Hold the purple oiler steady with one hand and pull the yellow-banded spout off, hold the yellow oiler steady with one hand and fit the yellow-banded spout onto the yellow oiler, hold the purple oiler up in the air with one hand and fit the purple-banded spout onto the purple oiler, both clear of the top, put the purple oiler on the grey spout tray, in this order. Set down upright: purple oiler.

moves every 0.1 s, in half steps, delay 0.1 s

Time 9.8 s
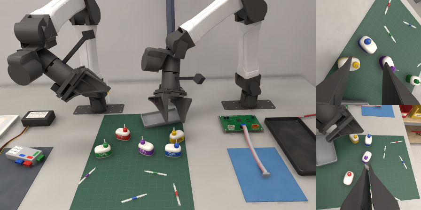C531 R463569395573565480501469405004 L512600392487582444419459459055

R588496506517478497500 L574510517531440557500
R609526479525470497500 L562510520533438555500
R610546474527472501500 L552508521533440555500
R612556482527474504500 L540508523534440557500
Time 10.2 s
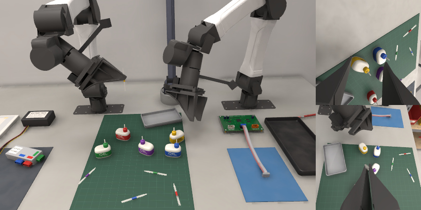C531 R480569396576565497514480403004 L525602395476586454462448423055

R609560487525476506500 L531506525534440557500
R600560496521478507500 L513504527534442557500
R591562506518482507500 L494500525534444559500
R571558514514486506500 L465496518533448564500
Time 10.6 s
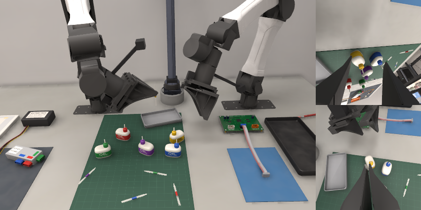C531 R501581394572567520530496405004 L530603400460583461516464408055

R550554516511490506500 L441496511528454565500
R527542513507494504500 L434502504518468558500
R510532507 L445510499510480544500
R503520503 L466514494503488528500
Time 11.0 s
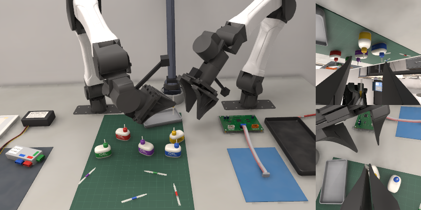C531 R509589397569567528535503407004 L519603402439568460549493413055

L483512494499496516500
L494510497497500506500
hold
hold
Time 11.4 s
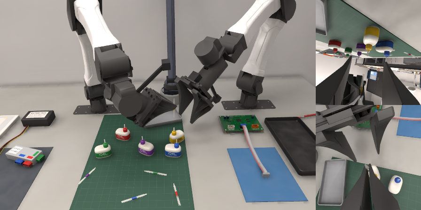C531 R510591397569567528535503407004 L516604401434562457553498415055

L500502500500500500500
L501504501500500500497
R499508499 L501508501
R499514499 L501514501
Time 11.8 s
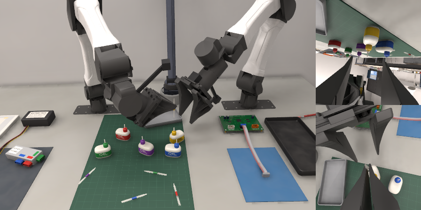C531 R509591396569567528535503406004 L516605401434562457553498415052

R500518500 L500524500
R500522500499498501500 L497536500500498500496
R500524500 L490546496
R497528497 L479548490
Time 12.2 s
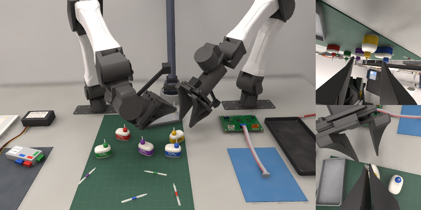C531 R509594396569567528536502407004 L515611401434562457554498416048

R499526499 L475542486
R500524500 L476534484499500501500
R499518499 L483524489
L490516493500500500497
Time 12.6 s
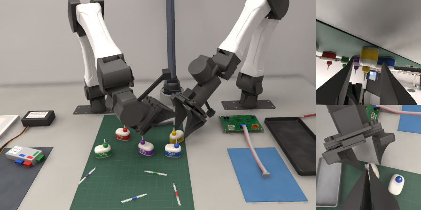C531 R510598396569567528536502407004 L511617398434561456554498416048

R497508500 L496510496
hold
R500506500
L497498500499500501478
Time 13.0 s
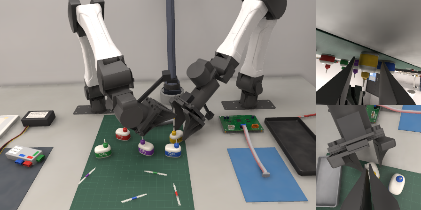C531 R509598396569567528536502407004 L510619397434561456554498416045

R499504499500502500500
hold
hold
L499500499500500500492
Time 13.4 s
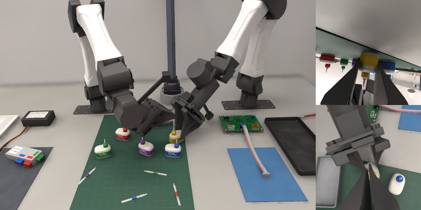C531 R509599396569567528536502407004 L510619397434561456554498416028

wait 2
R499504499
R499506499
R499508499
R499510499
hold
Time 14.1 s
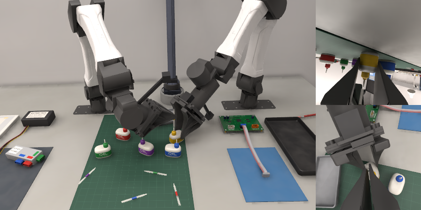C531 R509600396569567528536502407004 L510619397434561456554498416028

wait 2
R499504499
R497504497
R499504496499500501500
R500504494
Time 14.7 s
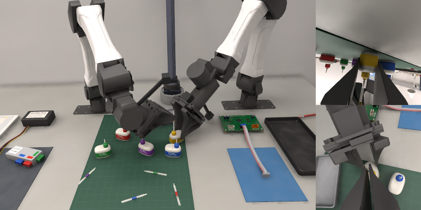C531 R509600396569567528536502407004 L510619397434561456554498416028

hold
R500504494
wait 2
R499512496
R499518496497502503500
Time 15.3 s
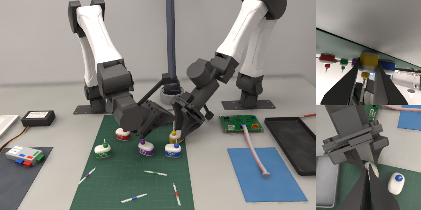C531 R509600395569567528536502407004 L510619397434561456554498416028

R497524497
R493530496499502507500 L497500500
R486544497499502516500 L499502501500502500500
R477562500499502524500 L501504501501502499500
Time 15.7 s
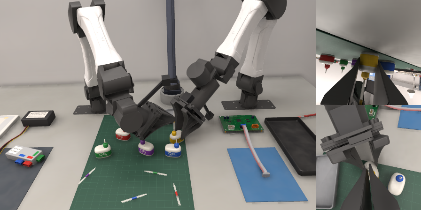C531 R509602396569567527535502406004 L510619397434561456554497416028

R467580501499502533500 L503508506503502497500
R459592504501502541500 L504510507
R449610506501502549500 L506514508503500494500
R442624507501502558500 L508516508504500493500
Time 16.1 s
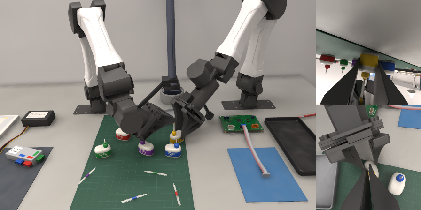C531 R509603396568568527535502406004 L510619397434561456553497416028

R441622509501502558500 L511518508
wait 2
R459582504500502540500 L516524513507500490500
R476546501500502523500 L518530516508500489500
R492510500500502506500 L524536518511500486500
R504478496499500493500 L528540520513500484500
R506474497499500490500 L530542521
hold
R507476496
hold
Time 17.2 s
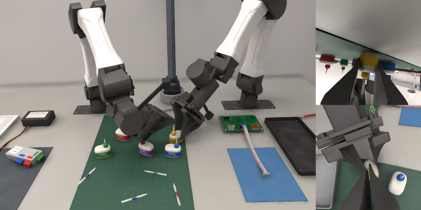C531 R509603396569567528536502407004 L510619398434562456553497416028

R506478494 L527538521510500484500
R503486494497500497500 L513520510506500492500
R500496494497500500515 L500502500500500500519
R499498496497502500500 L497500500
L500502500500500500500
hold
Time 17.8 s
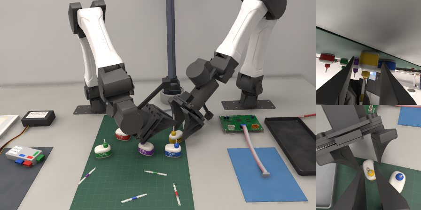C531 R509603395569568527535501406019 L510619397434561456554497416047

R499498499 L500500500
R493486499501500499500 L503492500501500499500
R487472496500498497500 L506482503504502496500
R469464483490496501500 L514462508506502492500
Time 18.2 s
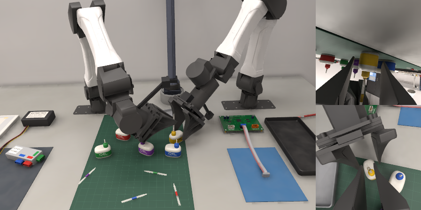C531 R508601395569567528536502407019 L511618398435563457553497415047

R448470470477492511505 L525444514508502489504
R425492459458484525500 L540424523511504483500
R408514451443476540504 L548410528513510479504
R395526444438472548500 L533400521513526476500
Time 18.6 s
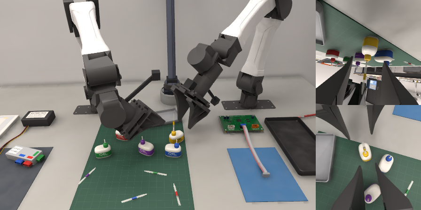C531 R495600388555582515546485412028 L517605401441572464550498413055

R388528439441470554500 L504398504511544475500
R385518439449470554500 L465416476510564482500
R383508442456470555500 L438444455510582490500
R378498444463472557500 L424482438508588503500
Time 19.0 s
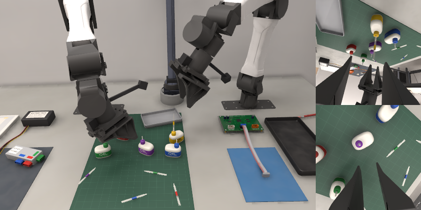C531 R475604378525597493567478429028 L514589399442581488519498402055

R380492448468476558500 L421510432508586514500
R391490456476480552500 L428536431507574524500
R412494469484484541500 L439554434506560528500
R445510482493490524500 L453564448503542525500
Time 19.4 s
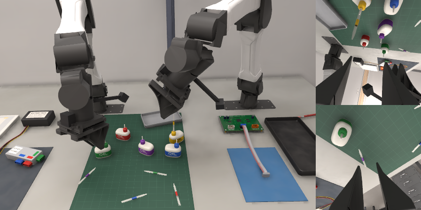C531 R451604368488596475583496445028 L497593385437572528459500409055

R475522492499496510500 L463564463501528521500
R490522499 L473558484503516514500
L477550497503510508500
R499506501501500501500 L484536501503504503500
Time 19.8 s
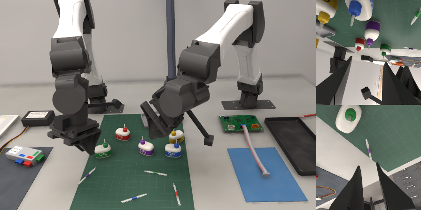C531 R448607367485595474585499447028 L491604381434565538447496415055

L490524504
L494514508
hold
hold
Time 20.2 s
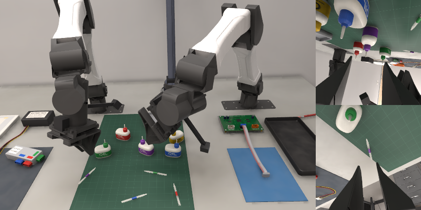C531 R448607367484595474585499447028 L490606381434564539447496416055

L499504501
hold
R499506501501500501497 L497504503501500499497
R499510501501500501497 L499508501500500500500
R500518500 L500514500
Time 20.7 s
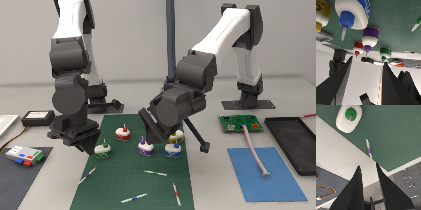C531 R448607367484595474585500447025 L490607381434564539447496415052

R501528499500502500500 L497526503
R503538497499502501497 L494536506503502500496
R499550496 L487544510
R496558493500500500500 L479548516
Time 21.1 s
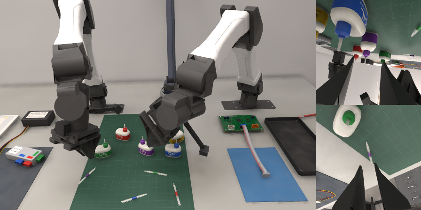C531 R448613366484595474584500446022 L489611381434564539446496416048

R496556493 L475544520500500500500
R496546493 L476538516
R494534494 L486526511
R494522497 L493518507
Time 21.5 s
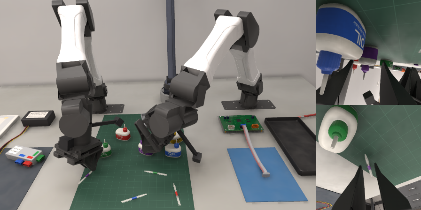C531 R447622365484595473584499446022 L484618384433564539446496416048

R497512500 L499512504
R499508501
hold
R499508501500500500478 L500506503501500499475
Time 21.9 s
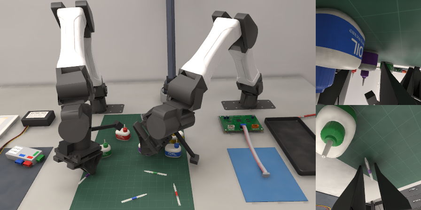C531 R447623364484595473584499446022 L484619385433563539446496416048

L500508503
R497510503
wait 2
L500508503500500497492
hold
L500508503
hold
R497506503 L500506503
R497490500 L497490500499500499500
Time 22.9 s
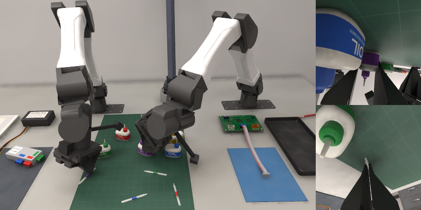C531 R447623364484595473584499446003 L484619385433563539447496416029

R500472497499500499500 L497472497497498500500
R517450494499500493500 L503448492497496503500
R540438494500502486500 L514430489497492503500
R572440496506506472500 L534422483496480504500
